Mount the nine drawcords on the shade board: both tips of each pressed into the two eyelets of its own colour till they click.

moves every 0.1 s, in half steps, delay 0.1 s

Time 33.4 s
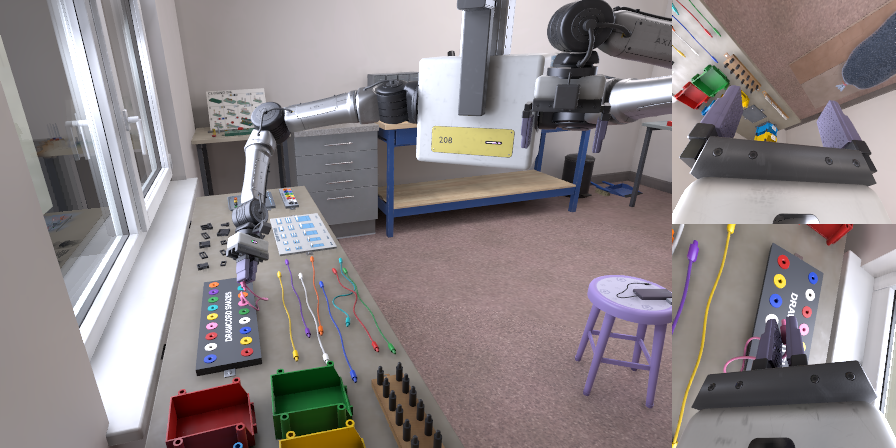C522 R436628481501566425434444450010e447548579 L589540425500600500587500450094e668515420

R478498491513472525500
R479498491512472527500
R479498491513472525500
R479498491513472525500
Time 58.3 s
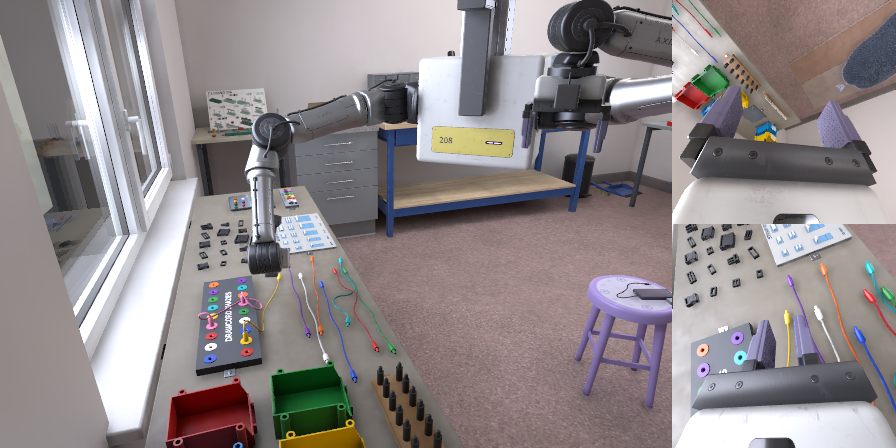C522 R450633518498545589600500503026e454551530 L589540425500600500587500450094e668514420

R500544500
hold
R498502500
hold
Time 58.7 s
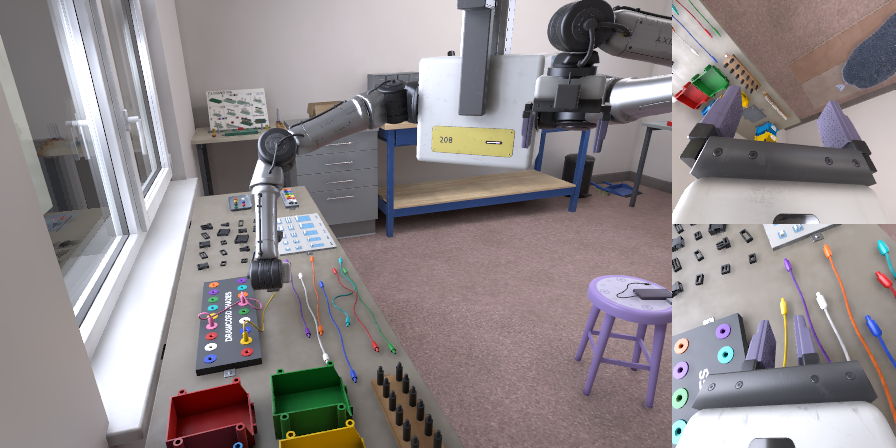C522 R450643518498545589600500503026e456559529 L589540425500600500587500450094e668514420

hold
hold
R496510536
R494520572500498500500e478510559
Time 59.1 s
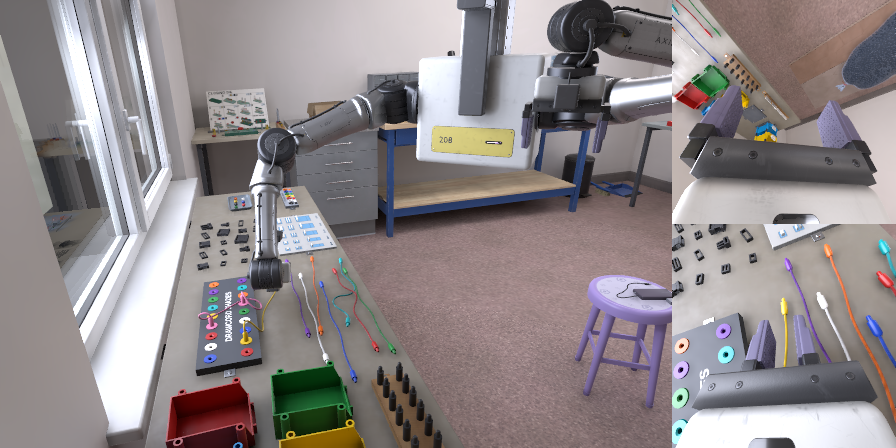C522 R450643518497545589600500503026e456558529 L589540425500600500587500450094e668514420

R493530585
R497534567500498500500
R498536534
R501534515500500500474
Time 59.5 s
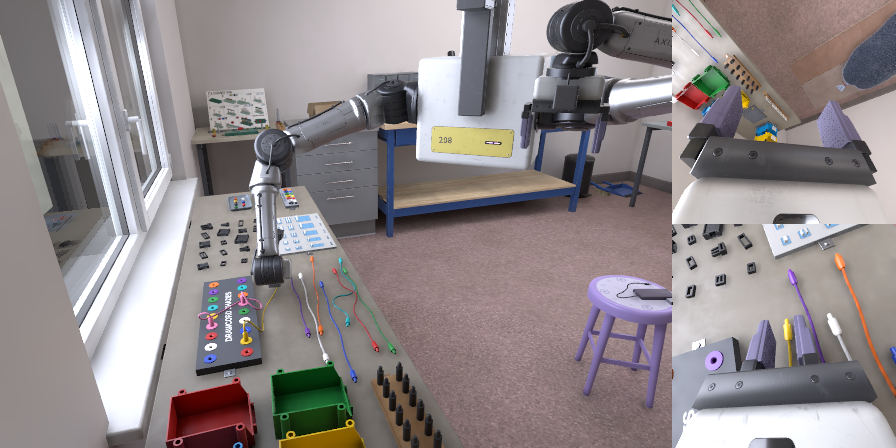C522 R448648533496545589600500504026e453561539 L589540425500600500587500450094e668514420

R499522504500500500500e507522506
R500510502e503514505
hold
R498502500
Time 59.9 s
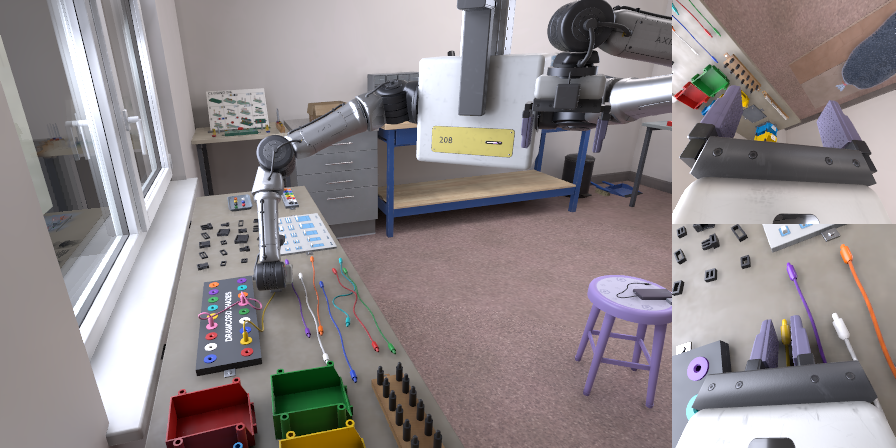C522 R449653534497545589600500504015e454565540 L589540425500600500587500450094e668514420

hold
hold
hold
R500472502
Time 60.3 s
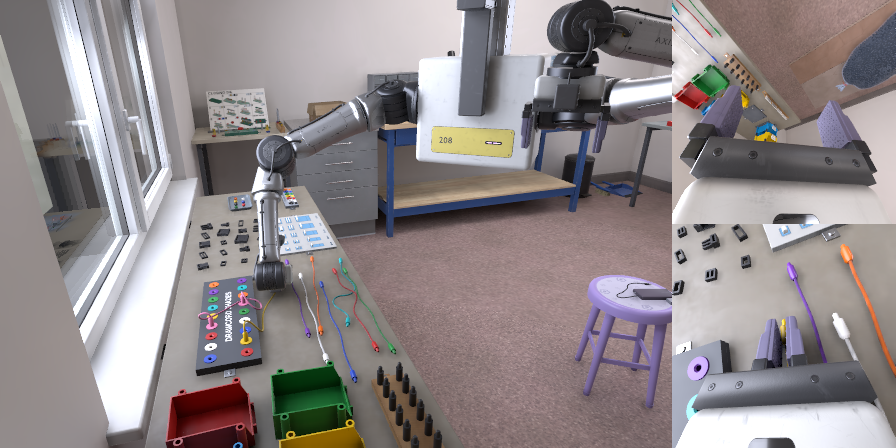C522 R448653534496545589600500504010e454565540 L589540425500600500587500450094e668514420

R500442502498502501500
R498428501491510510500
R498432501483520519500
R500442502481524522500
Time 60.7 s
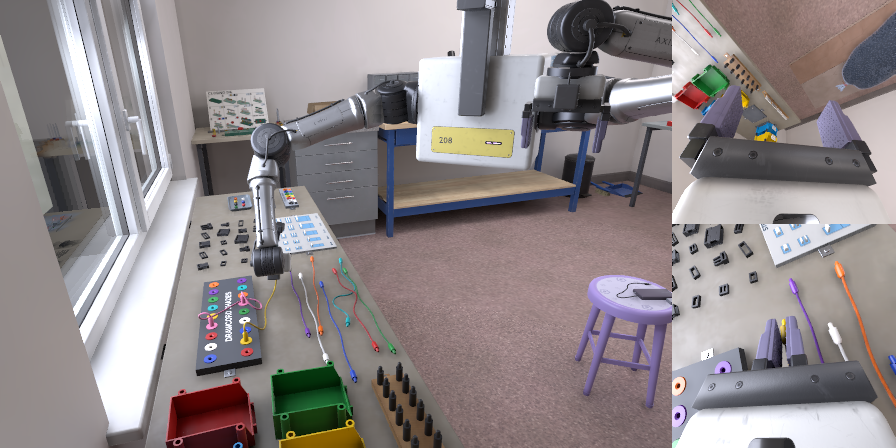C522 R448642534498549587600505500010e450558545 L589540425500600500587500450094e668514420

R501448502479524522500
R499456504478524524500e485456554
R499464504478526524500
R499472504478526524500
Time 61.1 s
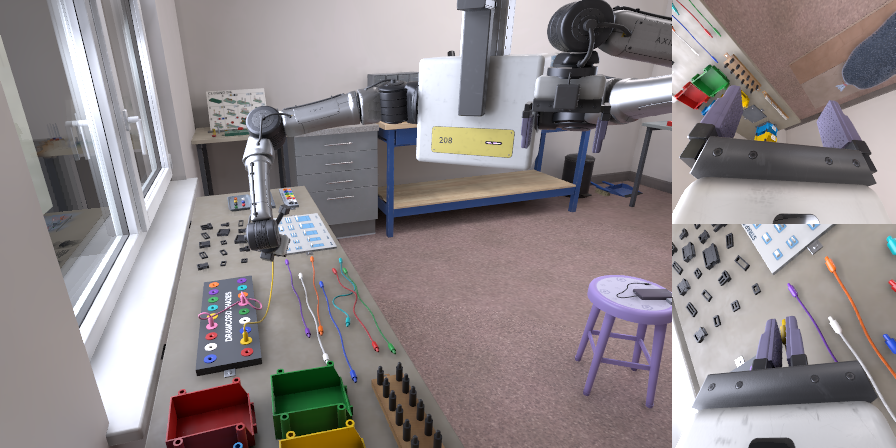C522 R448632535503562578596520481010e446548557 L589540425500600500587500450094e668514420

R501478502478526524500
R501486502478524524500
R499492504478524524500
R500496502478524524500
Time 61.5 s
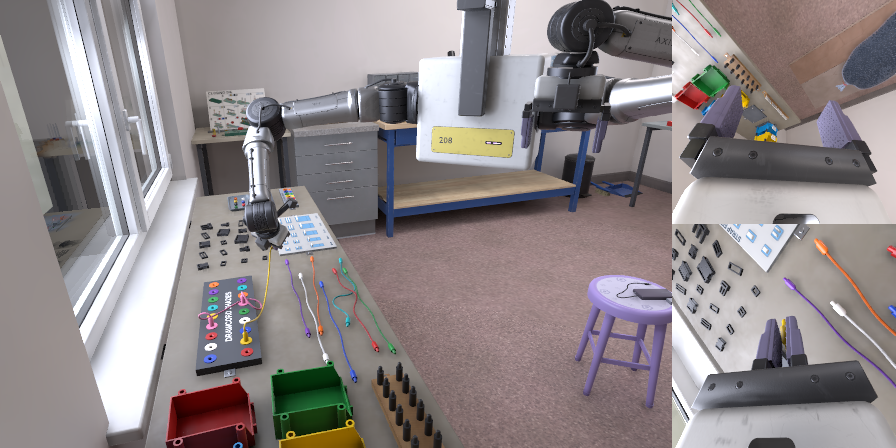C522 R448628536504574567586531460010e445543567 L589540425500600500587500450094e668514420

R498498500476524523500
R493498488476524523500
R483498476478524524500
R471498456478524524500
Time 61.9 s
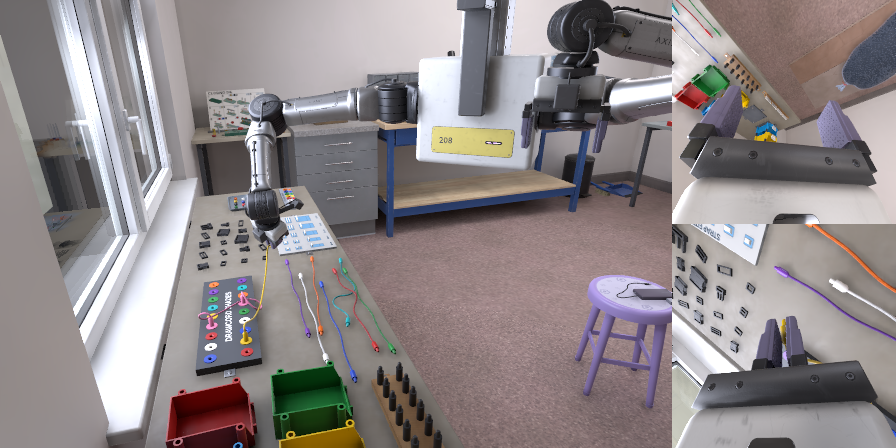C522 R447627534501585553572536441010e446541576 L589540425500600500587500450094e668514420

R464498444478526524500e498494483
R456498432476524523500e497496469
R454498426476524523500e497496467
R452500425478524524500e498502463
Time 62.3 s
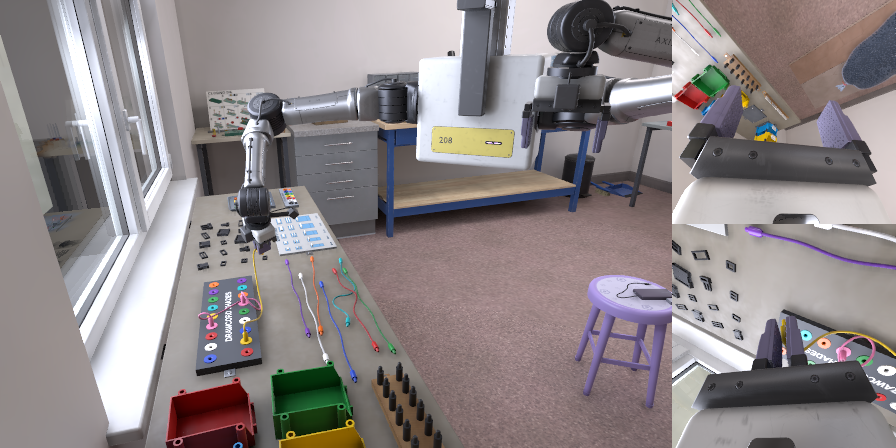C522 R439627522495592540554536424010e445540574 L589539425500600500587500450094e668514420

R452500423478524524500e499500461
R452500423478524526500
R452498423478524526500
R452500423478524524500
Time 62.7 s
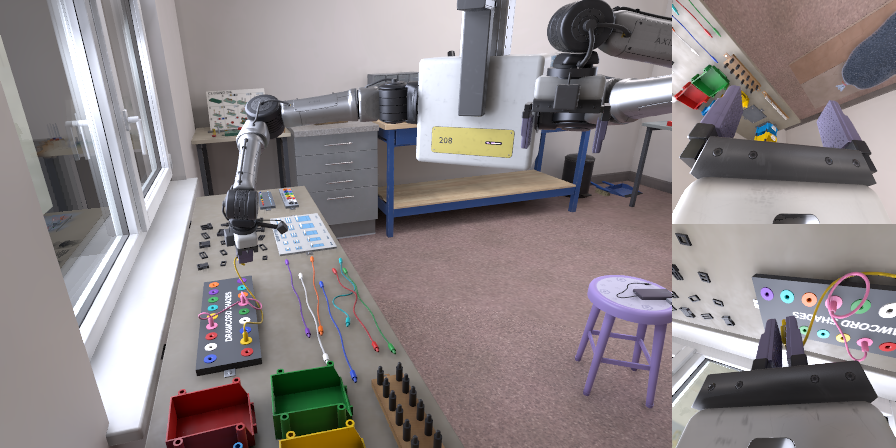C522 R429627507485595527533531411010e445541565 L589540425500600500587500450094e668514420

R452502423476524523500
R454502424476524525500
R455504428478524526500e508506448
R461512436478524524500
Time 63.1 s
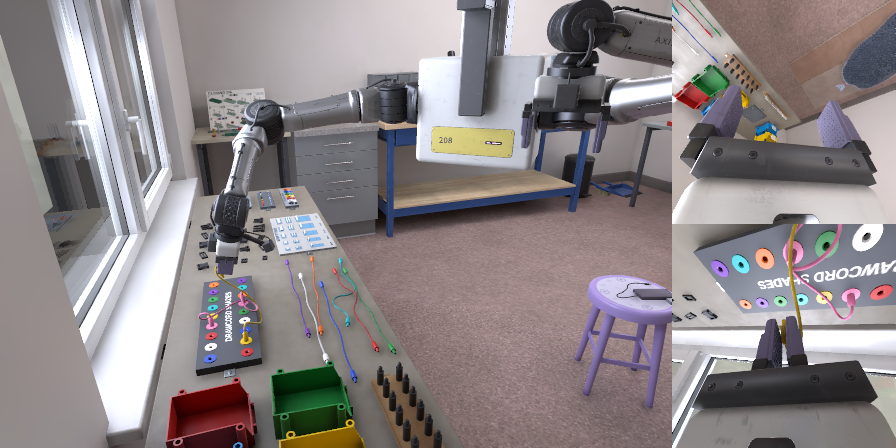C522 R420627491472595516512520403010e446543556 L589540425500600500587500450094e668514420

R467524447478524524500
R479544466476524525500
R490558481478522524500
R497562493486514515500
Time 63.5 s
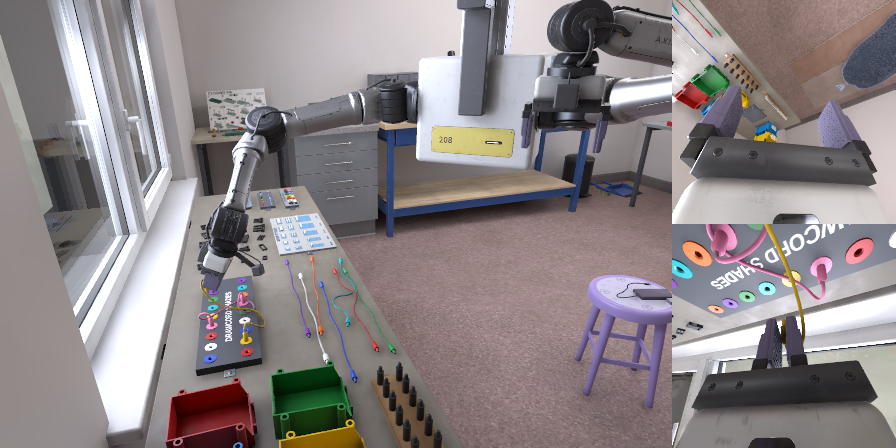C522 R414633482458591507493504400010e448547547 L589540425500600500587500450094e668514420

R500556498
R500544500
R500534500e507516485
R500520500e505506489
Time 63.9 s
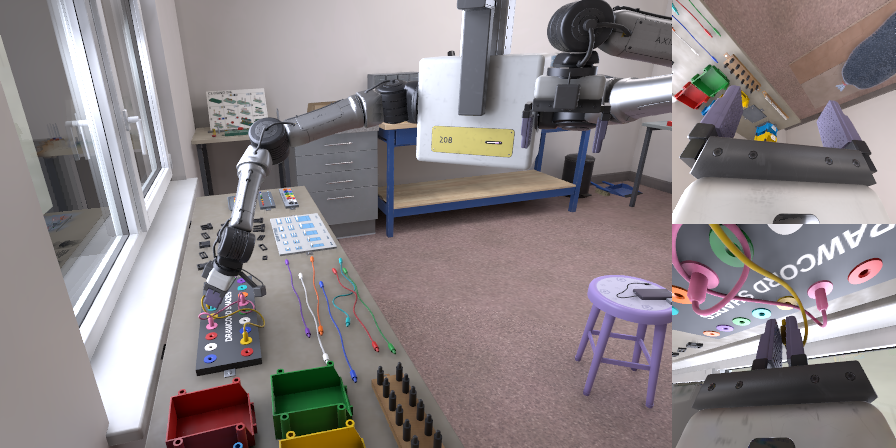C522 R413644481454589505488500401010e450554543 L589540425500600500587500450094e668514420

R500508500
hold
hold
hold
R502504500
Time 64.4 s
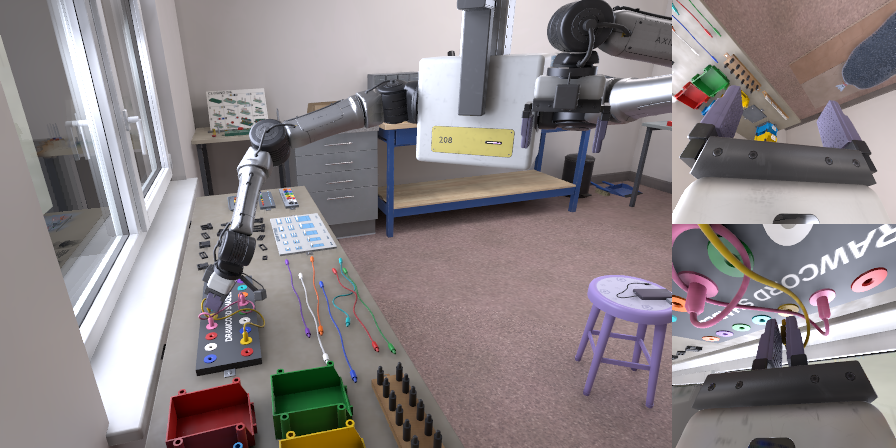C522 R413646481455589505489500401010e451555542 L589540425500600500587500450094e668514420

R502508500
R500508500
R500504498
R506500493
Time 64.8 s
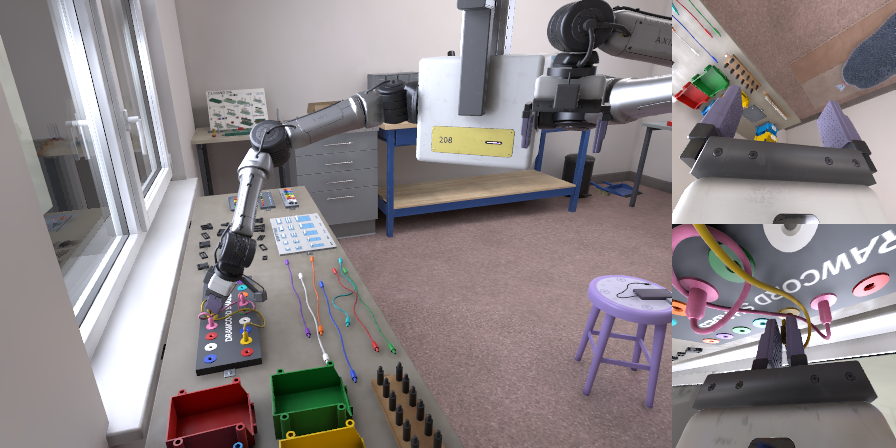C522 R414647481455589505489500401010e451556541 L589540425500600500587500450094e668514420

R513500487
R519500480
R521500480
R513500487
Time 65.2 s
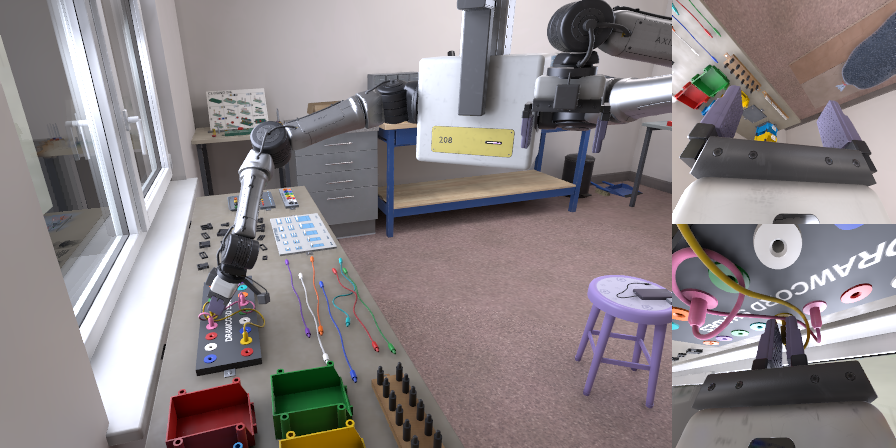C522 R416647478455589505489500401010e451556540 L589540425500600500587500450094e668514420

R503500497
R492500508
R486500515
R487502513
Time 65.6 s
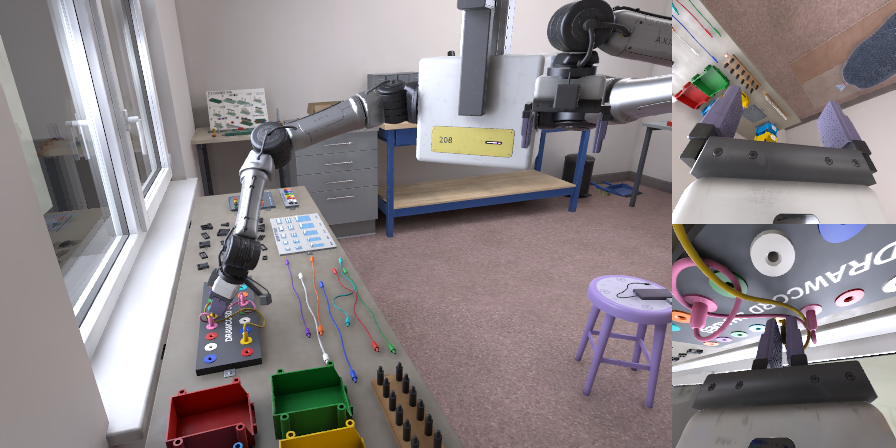C522 R417647478455589505489500401010e452556539 L589540425500600500587500450094e668514420

hold
R500502500
hold
hold
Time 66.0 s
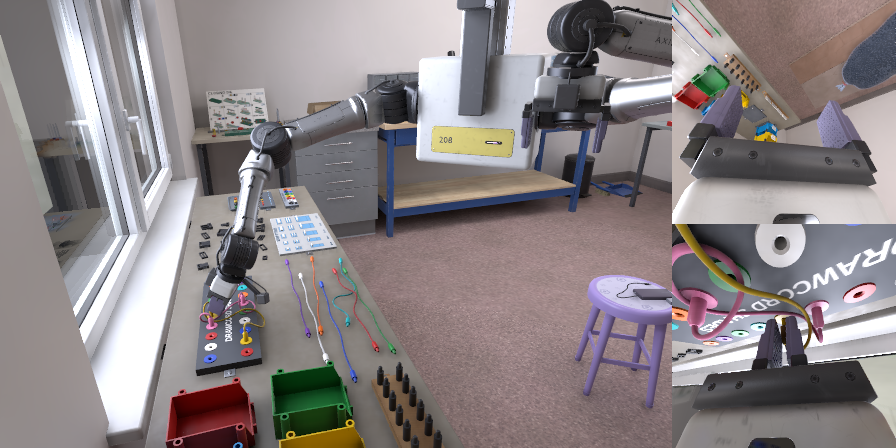C522 R415647479455589505489500401010e451556540 L589540425500600500587500450094e668514420

hold
R502506500
R504512501
hold
R503508503
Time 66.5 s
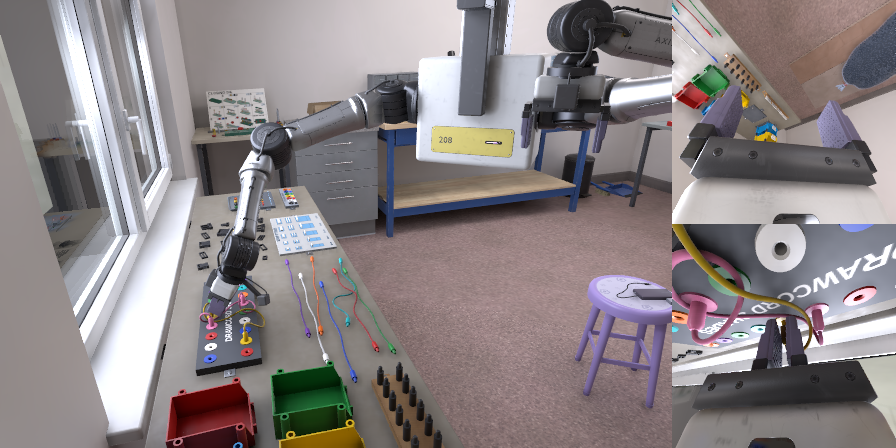C522 R415648479454589505489500401010e452557540 L589540425500600500587500450094e668514420

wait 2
R505514505
R507518506
R507522506
R508526508
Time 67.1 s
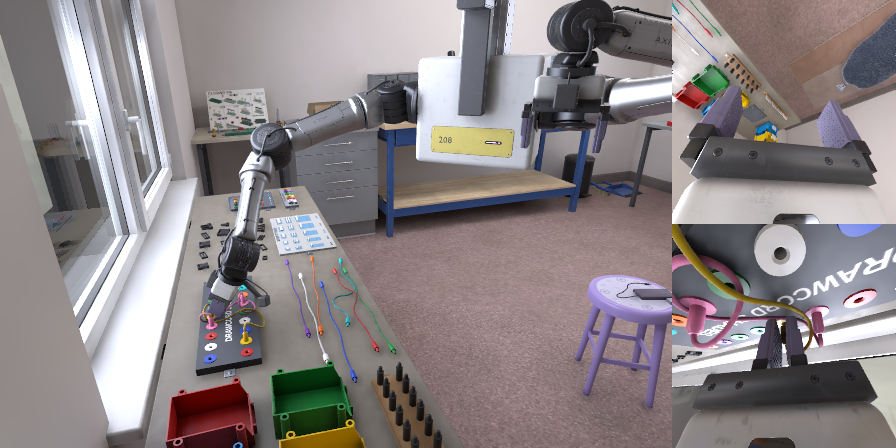C522 R415649479453588505489499401010e452558540 L589540425500600500587500450094e668514420

R508526508
hold
hold
R508522508
R508524508 L504500501
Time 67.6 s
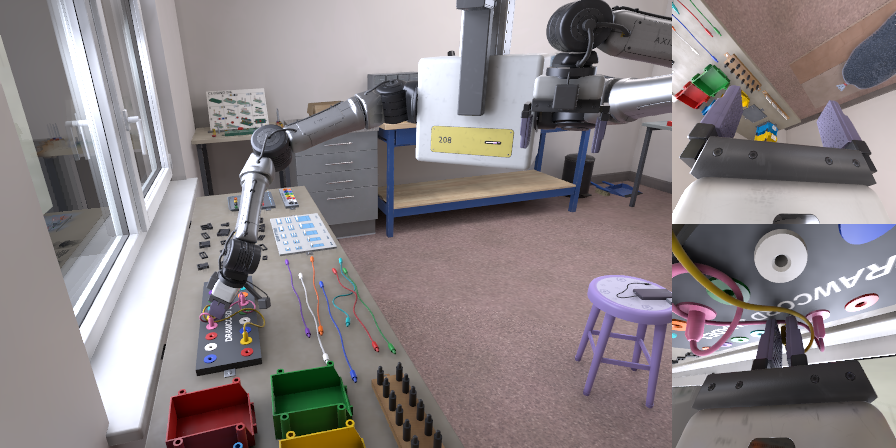C522 R416650479453588505489499401010e452558540 L589540425500600500587500450094e668514420

R505514505
R501502502501500496516e499494496
R500498502
hold
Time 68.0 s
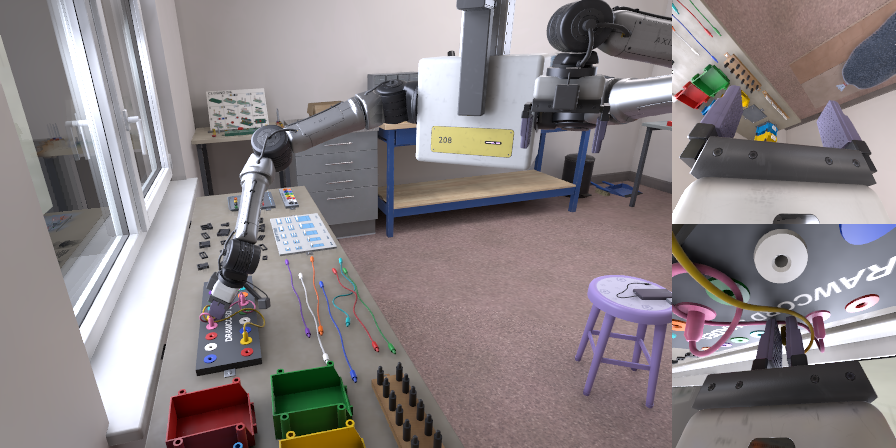C522 R415650479453588505489500401010e452558539 L589540425500600500587500450094e668514420

hold
hold
hold
R502496499
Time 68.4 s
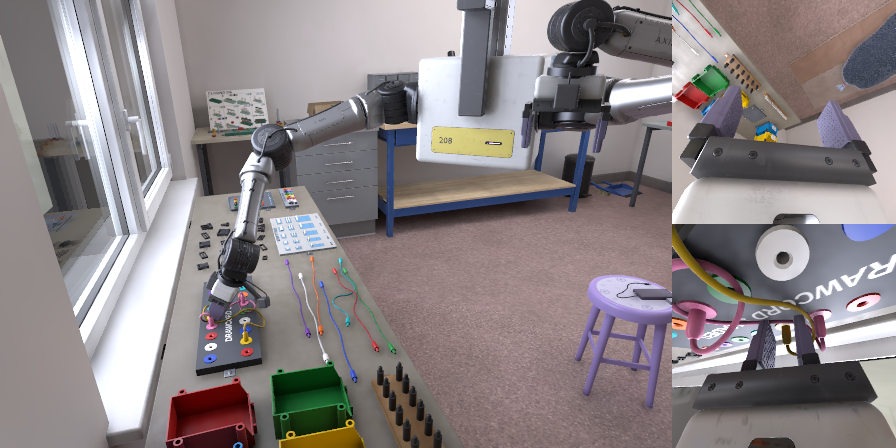C522 R415650479454589505489500401026e452558539 L589539425500600500587500450094e668514420

R513474497
R526448496
R536428496
R538424496499502498500
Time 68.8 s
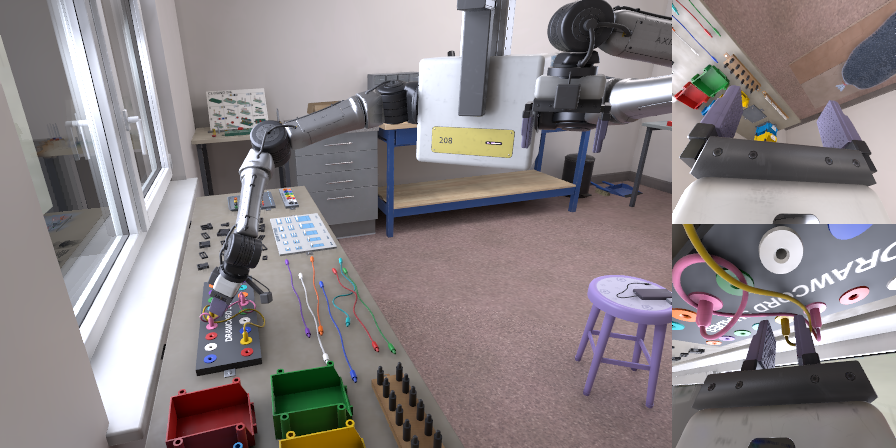C522 R418645479454589505489500401026e451554541 L589540425500600500587500450094e668514420

R525446498491508488500e487468528
R511476498482516479500e491482529
R500496500477520474500e494496527
R500500500478520472500
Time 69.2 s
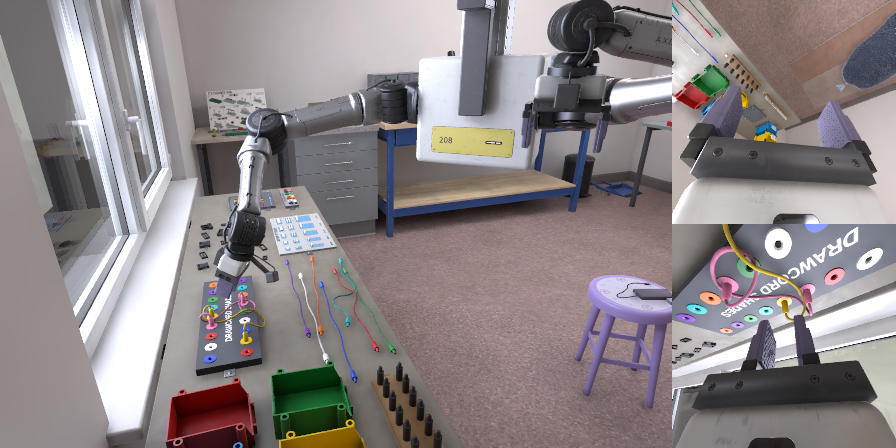C522 R423633478461592501483494402026e448548547 L589539425500600500587500450094e668514420

R500500502478520472500
R500500500475522474500
R500500500475522474500
R500502500475520474500
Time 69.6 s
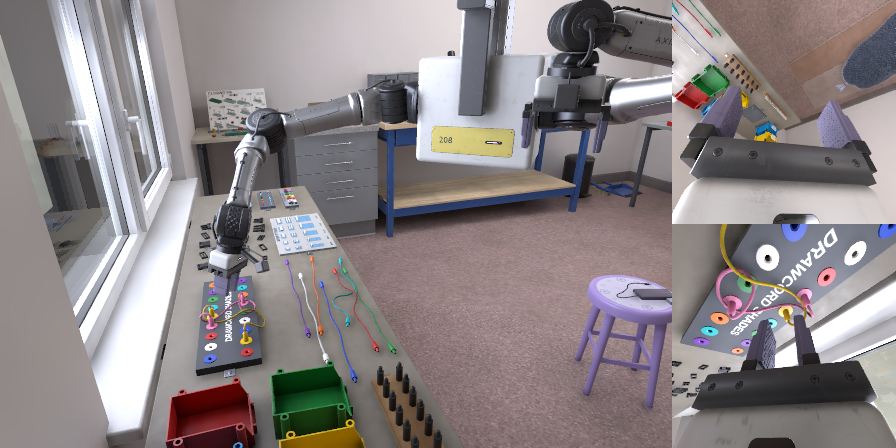C522 R423633478478597490467483407026e447549553 L589540425500600500587500450094e668514420

R500500500475520474500
R502500500475520474500
R508500502476520472500
R518502502478520472500
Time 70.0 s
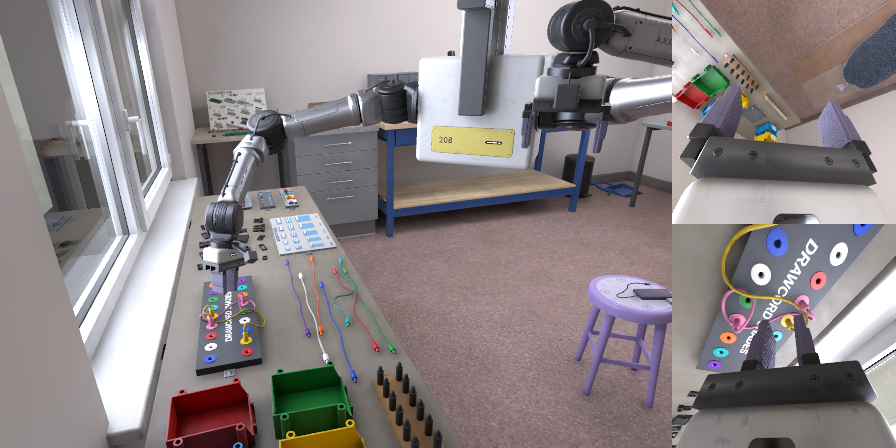C522 R423633478494597475450476417026e447551559 L589540425500600500587500450094e668514420

R534500502477520474500
R551500501475520474500
R565500503475520474500e500498543
R573502504476520472500
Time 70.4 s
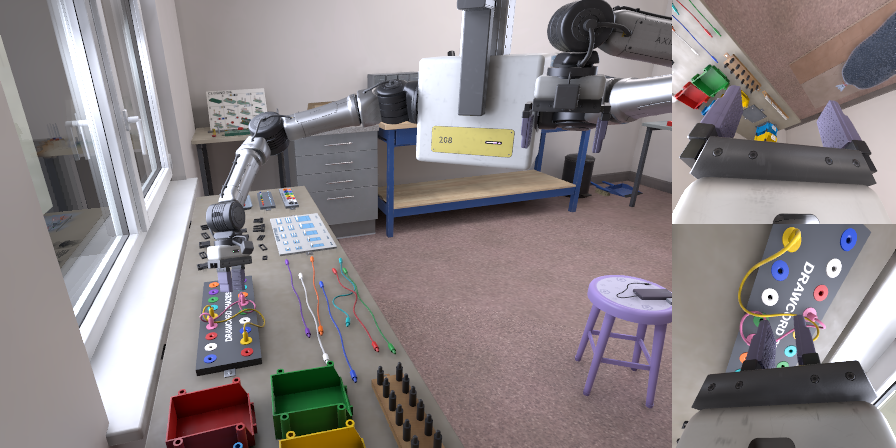C522 R430633478507591459434474430026e447553567 L589540425500600500587500450094e668514420

R575500503476520472500
R575500503476520472500
R577500503477520474500
R575500503477520474500
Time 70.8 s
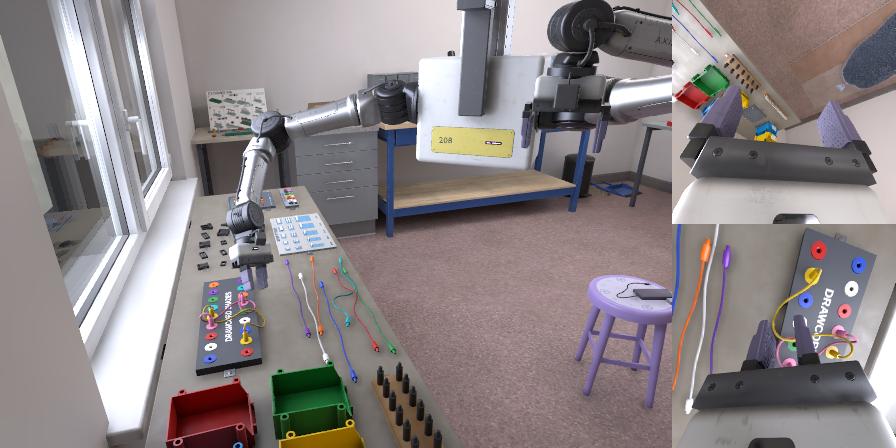C522 R445633479517580442420477445026e447554575 L589540425500600500587500450094e668514420

R577500503475520474500
R573502504475520474500
R563508504479518477500
R549514501482514479500
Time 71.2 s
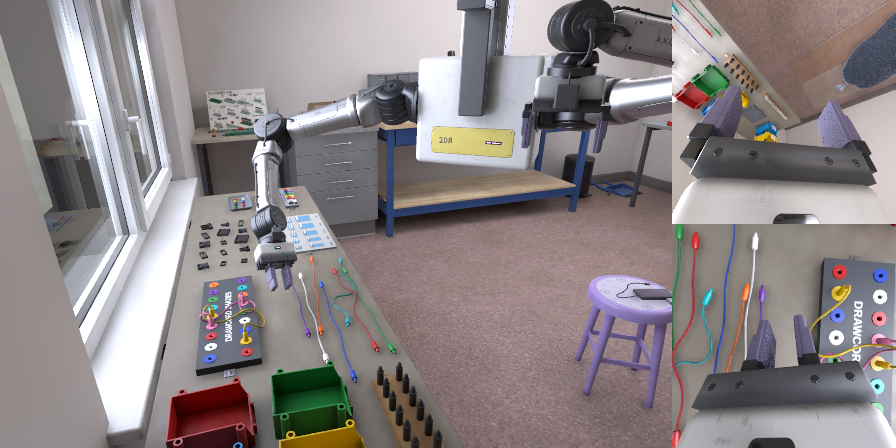C522 R460633480521565427409485461026e449556580 L589540425500600500587500450094e668514420

R539518499484512482500
R529522498485512484500
R516526500487510487500
R510530500489510487500
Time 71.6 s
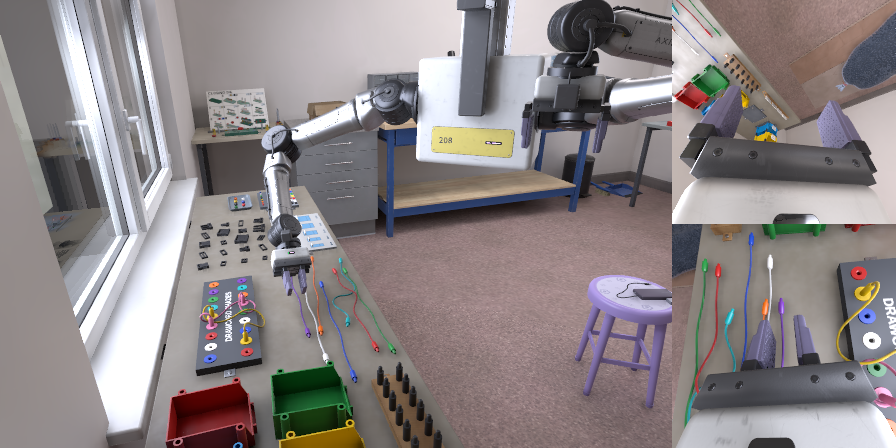C522 R468637480521554418404493471026e454568586 L589540425500600500587500450094e668514420

R506532501489510487500
R504520501492508490500
R501510502
hold
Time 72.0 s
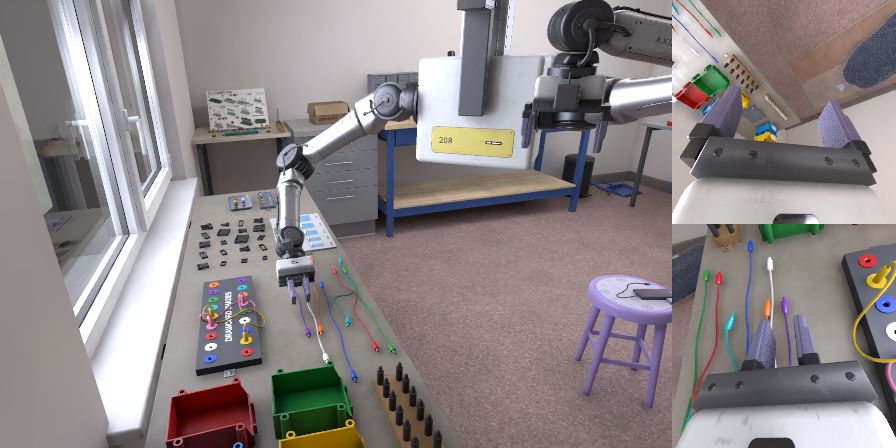C522 R470643480520546413403500478026e463582592 L589540425500600500587500450094e668514420

hold
R507510461
R518522424
R518528412
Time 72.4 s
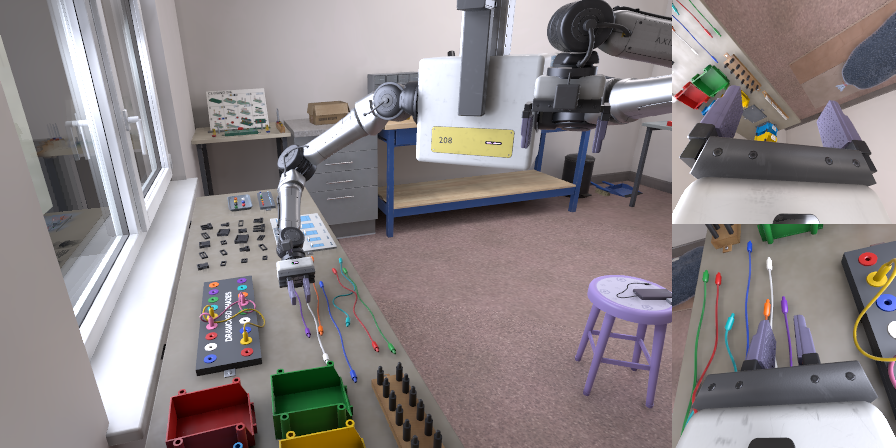C522 R470644479520546413402500478026e463584590 L589540425500600500587500450094e668514420

R513532433
R508538467
R505536489500500500474
R502524499500500500500
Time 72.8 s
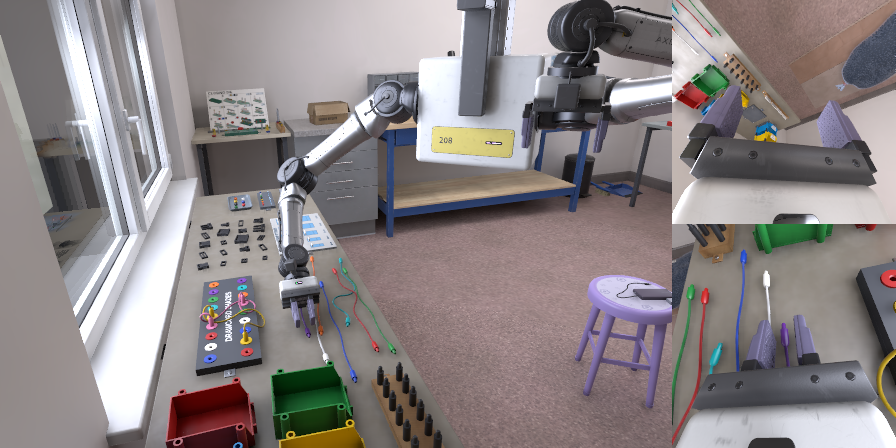C522 R473650464520545413402500478026e465590576 L589540425500600500587500450094e668514420

hold
R498504500
hold
hold
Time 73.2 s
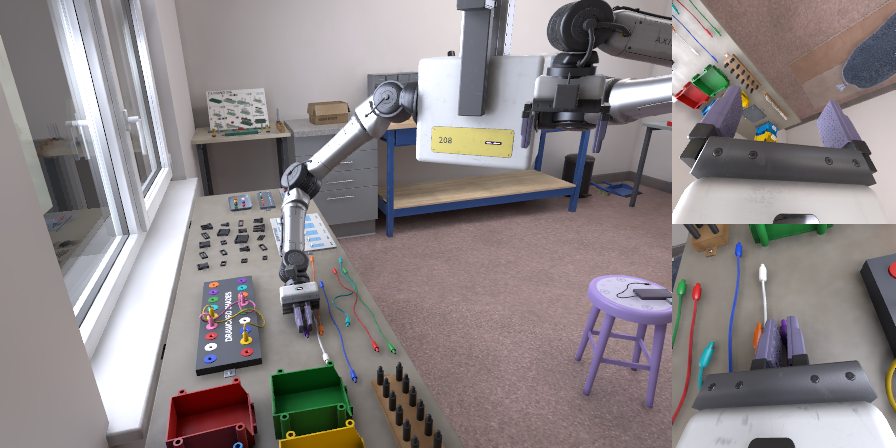C522 R473653464520545413402500478011e467594576 L589540425500600500587500450094e668514420

hold
hold
R504472501
R504444499502496500500
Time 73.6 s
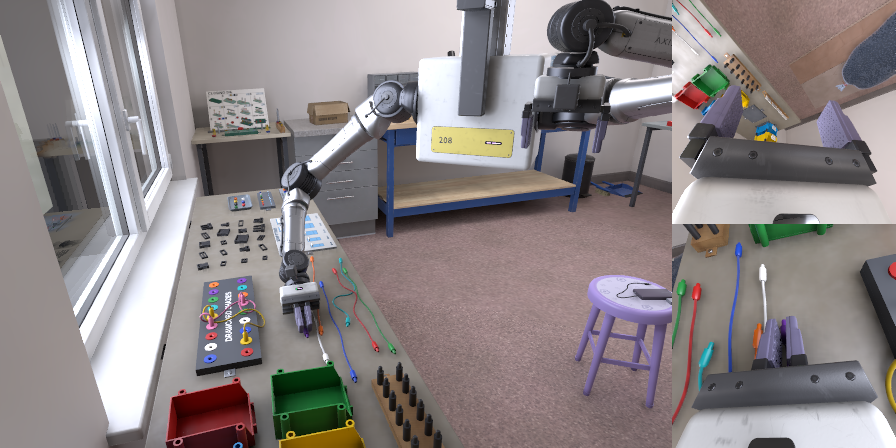C522 R473653464520545413402500478010e467594576 L589540425500600500587500450094e668514420

R497426497505486505500
R493432496510472510500e443408472
R495440497513466513500
R497448497513466515500
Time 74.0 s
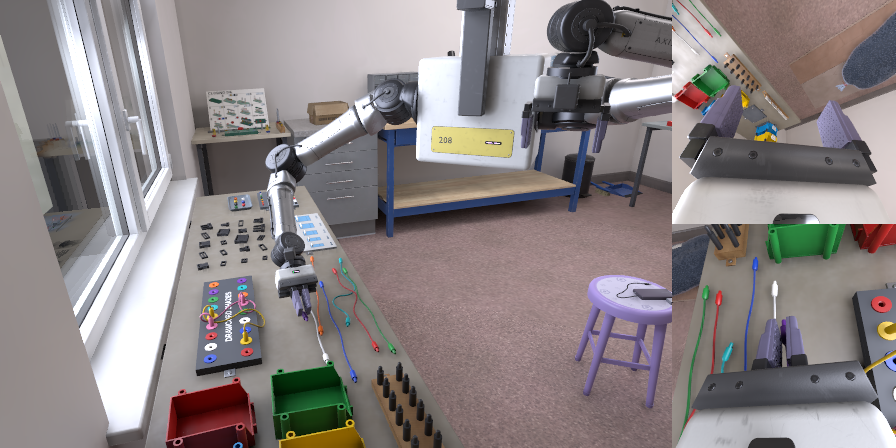C522 R473639463528550418406496466010e457578573 L589540425500600500587500450094e668514420

R499456498514468518500
R499464498514468518500
R499470496514470520500
R499478496513470522500
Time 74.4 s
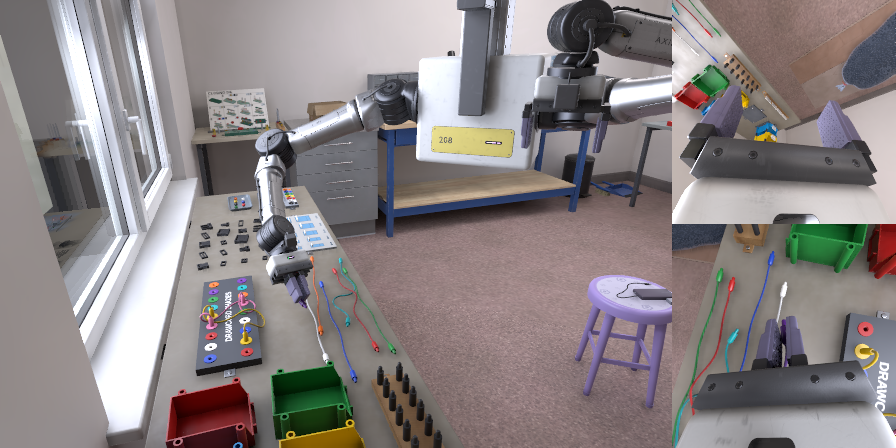C522 R473630463539562431417490445010e451566568 L589540425500600500587500450094e668514420

R501484494515472524500
R501492496515474526500
R498496501514476528500
R491496512516478528500
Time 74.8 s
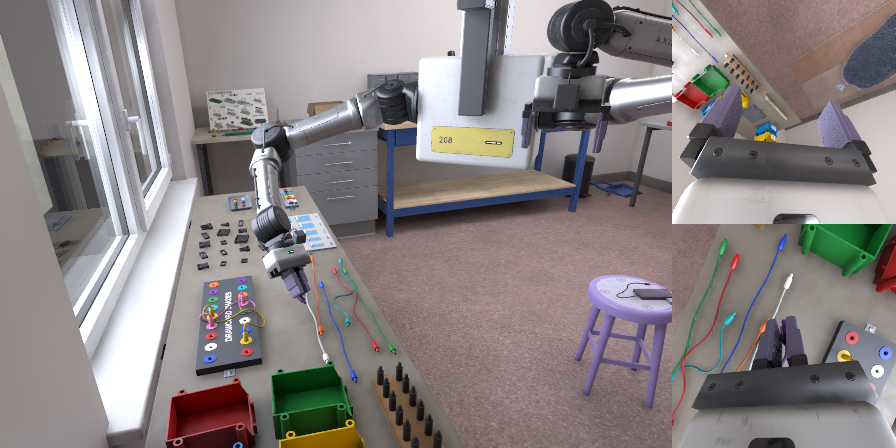C522 R473628462538575446432483429010e449560562 L589540425500600500587500450094e668514420

R477496530516482530500
R460498548518484531500e491464514
R445498569518486531500
R436496584519486533500
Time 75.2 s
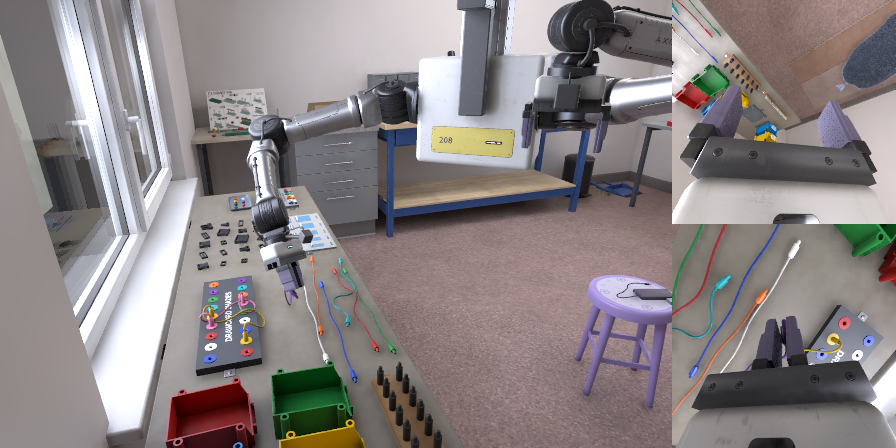C522 R467627469527587460446479418010e447554561 L589540425500600500587500450094e668514420

R429498593519490533500
R429500593519492533500
R430500591521494532500
R430500591523498532500
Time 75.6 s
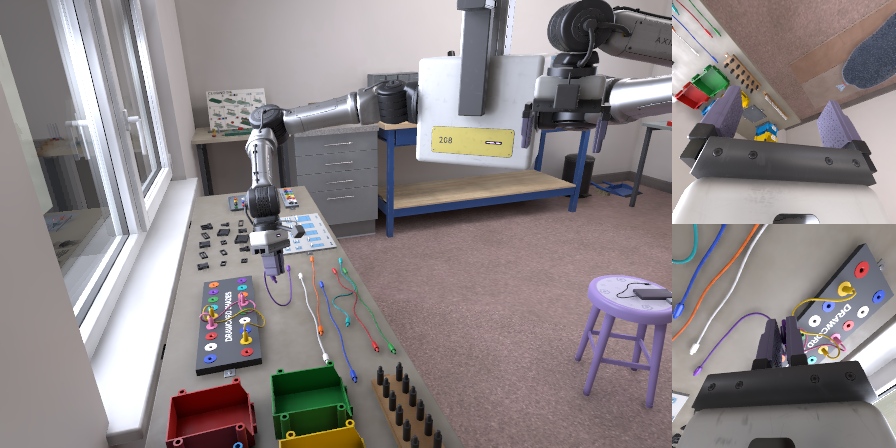C522 R453627488508596473457479412010e446548573 L589540425500600500587500450094e668514420

R429500593523500532500
R429500593523502532500e505482542
R430502591526502531500e505482540
R429504586526504529500e505486532
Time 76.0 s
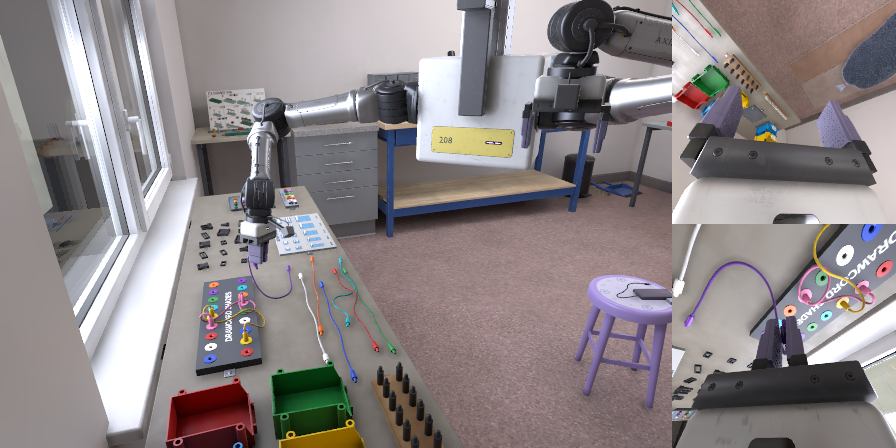C522 R438627507486598490461485409010e447544583 L589540425500600500587500450094e668514420

R437514578526508529500
R448524564526508529500
R468544542529510527500
R481558522528510523500
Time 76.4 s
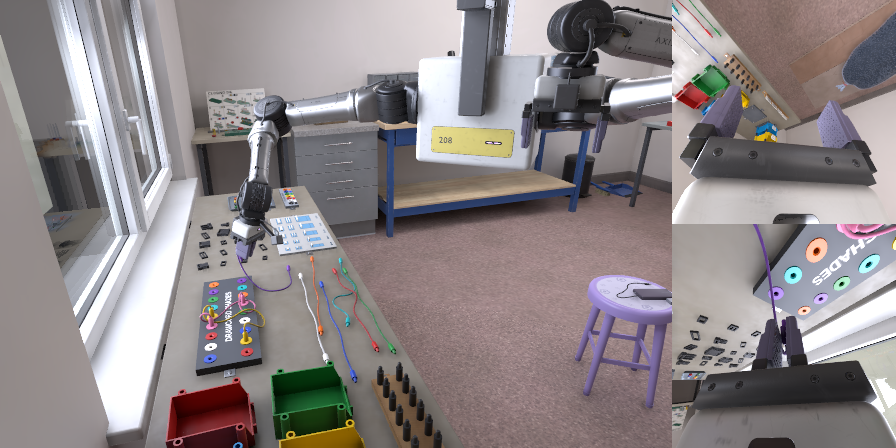C522 R426630522467594509459494409010e448543587 L589540425500600500587500450094e668514420

R492562508517506514500
R500556502507502506500
R502544500
R500534500
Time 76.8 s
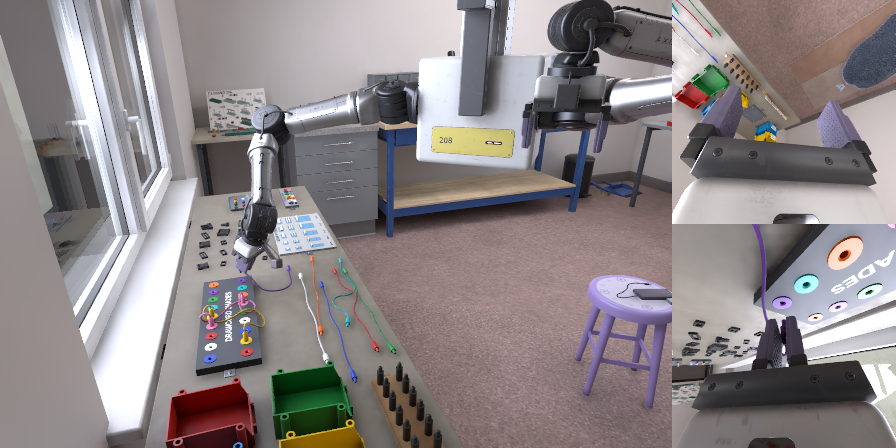C522 R425642524459589521455500411010e447549579 L589540425500600500587500450094e668514420

R500520498
hold
hold
hold
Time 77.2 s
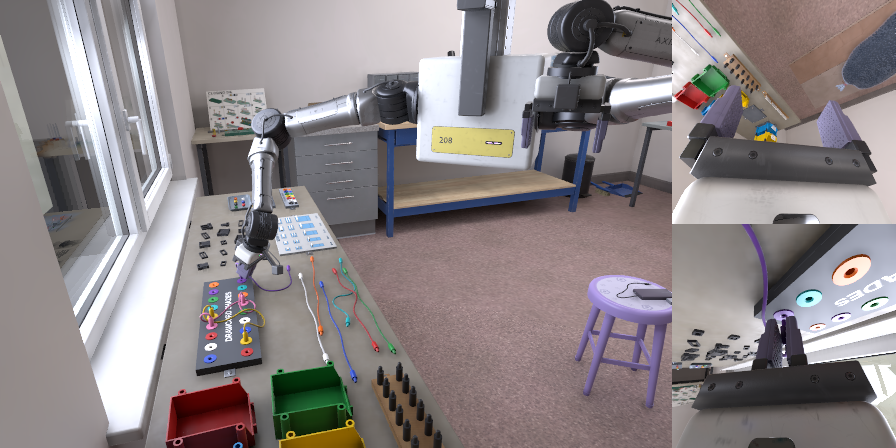C522 R425646524459589520455500411010e447552576 L589540425500600500587500450094e668514420

R500506500
R500514500
R500516500
R502516500
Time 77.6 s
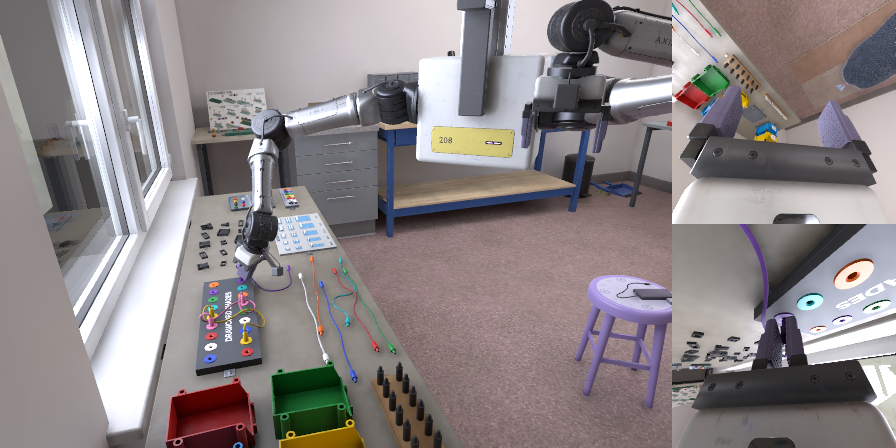C522 R425647524459589520455500411010e447552576 L589540425500600500587500450094e668514420

R503516503
R507518506
R509520506
R509524506
